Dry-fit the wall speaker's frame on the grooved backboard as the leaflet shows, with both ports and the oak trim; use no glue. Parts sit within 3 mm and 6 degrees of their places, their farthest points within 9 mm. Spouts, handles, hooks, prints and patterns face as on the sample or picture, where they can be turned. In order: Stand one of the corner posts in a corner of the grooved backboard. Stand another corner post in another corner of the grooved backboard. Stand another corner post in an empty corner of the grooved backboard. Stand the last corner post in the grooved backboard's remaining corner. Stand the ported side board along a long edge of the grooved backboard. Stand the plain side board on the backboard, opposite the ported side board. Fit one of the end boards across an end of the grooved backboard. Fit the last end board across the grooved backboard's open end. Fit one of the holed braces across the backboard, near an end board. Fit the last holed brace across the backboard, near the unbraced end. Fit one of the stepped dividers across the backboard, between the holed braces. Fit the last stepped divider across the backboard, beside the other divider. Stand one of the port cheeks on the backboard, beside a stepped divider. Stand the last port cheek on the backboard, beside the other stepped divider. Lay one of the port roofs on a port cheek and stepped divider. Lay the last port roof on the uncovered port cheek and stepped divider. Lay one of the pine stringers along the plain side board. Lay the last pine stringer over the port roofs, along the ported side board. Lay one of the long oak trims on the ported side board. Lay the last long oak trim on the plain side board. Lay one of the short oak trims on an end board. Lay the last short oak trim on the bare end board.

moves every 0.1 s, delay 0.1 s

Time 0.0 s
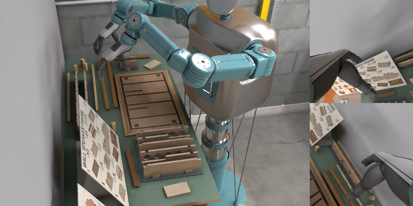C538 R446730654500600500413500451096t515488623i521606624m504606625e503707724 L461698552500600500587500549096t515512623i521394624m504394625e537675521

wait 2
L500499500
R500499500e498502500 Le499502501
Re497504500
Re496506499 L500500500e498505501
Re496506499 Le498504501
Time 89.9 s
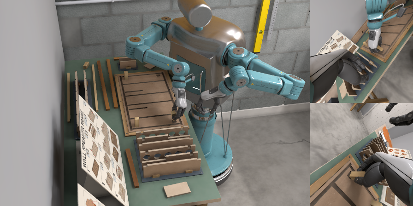C538 R526786598469595509522516404016t514532624i522562625m504564625e477730661 L559756567500600500600500491021t515471624i521435625m504435626e647732579

Rt502513496i499492498
Rt502514496i499491498
Ri500490497m500495498
R500501500500503501500t501513496
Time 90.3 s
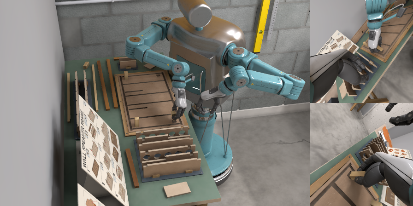C538 R526786598469595509522516404015t514533624i521562626m504564625e477730661 L559756567500600500600500491021t515471624i521435625m504435626e647732579

R501504499501508503500t501512496i500491497
R502506498501509503500t501511497m500496499e511509493
R501507499501505502500i499492498e507514495
R499506498501502500500e501512499
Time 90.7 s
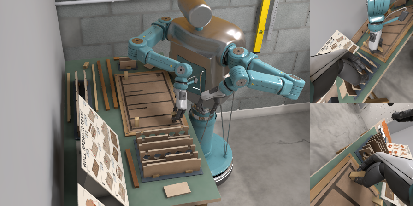C538 R526787597467594513513518402015t514532624i522562625m504563625e480732659 L559756567500600500600500491021t515471624i521435625m504435626e647732579

R496503495i499493498
R497501496498500501500t501510497
R499501500495500504500i500494498m501497499e499504501
R501502503493500505500t501509498
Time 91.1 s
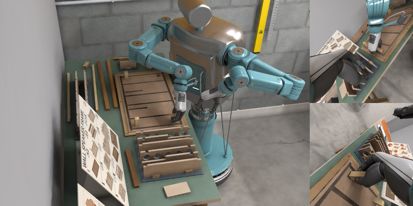C538 R525788596466593512512517402016t514532624i521562626m504563626e480735659 L559756567500600500600500491021t515471624i521435625m504435626e647733579

R502502503492500506500t501509498e500508500
R502502503492500506500
R503502503492500506500i499495499e501510500
R503502503492500506500
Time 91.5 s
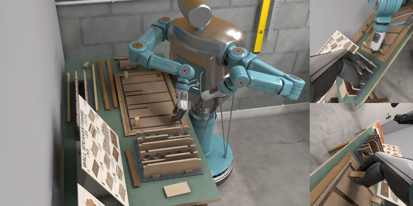C538 R526789597458591500511505401016t514531624i521561625m505563626e480738659 L559756567500600500600500491021t515471624i521435625m504435626e647733579

R503502504492500505500e502510500
R503503504491499506500t502509498i500496499m500498499e502513500
R504504505490499507500t502508498i500497499e504517500
R504503504493500505500t502507498e504519500
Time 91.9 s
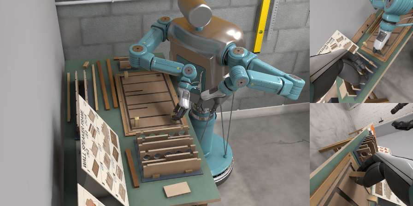C538 R527790598450586488511493401016t513531624i521562626m505564626e481743659 L559756567500600500600500491021t515471624i521435625m504435626e647732579

R502501502501500499500e502519502
R500500500506500496500e500515503
Rt502509498i500494498m500497499
R500501500t502510498i500493498
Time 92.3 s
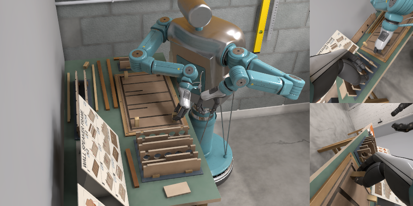C538 R527790599452587491511496401016t514532624i521562626m505564625e482749660 L559756567500600500600500491021t515471624i521435625m504435626e647732579

Rt502511497m500496498
Rt502510497
Rm500497499
Rt502509497
Rt502510497
Rt502511497m500496499
Rt503515496i499490497m500495499
R499503500t504523492i499485494m500492497
R499505500501500500500t504525490i499483493m500491496
R499506500t504524491i499484494
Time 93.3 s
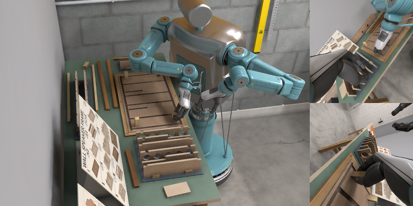C538 R527790599452587491511496401014t514533624i521561625m504563625e482749660 L559756567500600500600500491021t515471624i521435625m504435626e647732579

R499507500m500493497
Rt504525490m500492497
hold
hold
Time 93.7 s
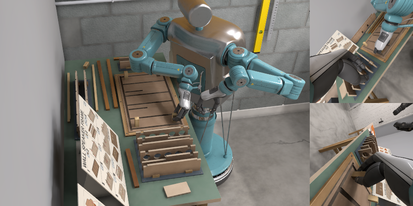C538 R527791599452587491511496401014t513533624i520562625m504563625e482750660 L559756567500600500600500491021t515471624i521435625m504435626e647732579

R498504500t505524491
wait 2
R499502500
R500500500t504518494i500489496m500494498
Rt501506498i500496499m500498499
Rt500499500i500501500m500501500
Rt500499500m500501500
Rt500499500i500501500m500502500
Rt500498500i500502500m500502500
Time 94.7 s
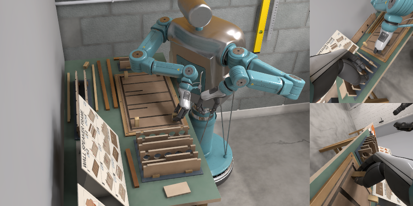C538 R527791599452587491511496401019t513531624i521564626m504566625e482749660 L559756567500600500600500491021t515471624i521435625m504435626e647732579

Rt500494500i500505500m500505500
Rt501494500i500505500m500504500
Ri500503500m500501500
Rt501499500
R500499500t501500500
